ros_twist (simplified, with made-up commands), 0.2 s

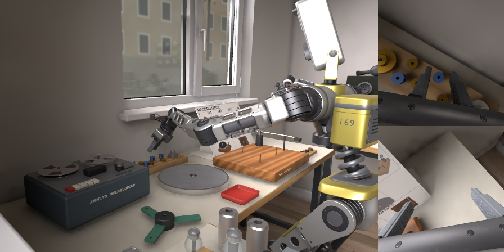R 549 -404 952, 54 -14 -83, -24 -97 0, 110. L 672 363 813, 53 26 -81, 45 -89 0, 35. Base. Camera -435 1052 1172, 76 -62 -19, -63 -77 1

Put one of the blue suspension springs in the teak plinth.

right_twist: {linear: {x: 0.000, y: 0.000, z: 0.000}, angular: {x: 0.00, y: 0.00, z: 0.00}}
right_gripper: {position: 0.110}
left_twist: {linear: {x: 0.004, y: 0.002, z: -0.111}, angular: {x: 0.00, y: 0.00, z: 0.00}}
left_gripper: {position: 0.035}
cmd_vel: {linear: {x: 0.000, y: 0.000}, angular: {z: 0.00}}
